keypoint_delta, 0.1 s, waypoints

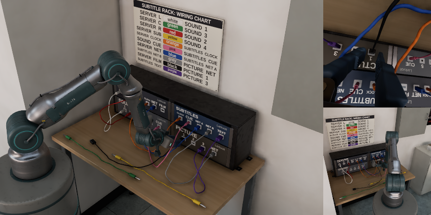R 50 1088 1486, 49 54 68, -76 -11 64, 30. Base. Camera 1170, 0 52 85, 100 1 0

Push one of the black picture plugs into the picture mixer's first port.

R479491473500499502499499502 B500500500
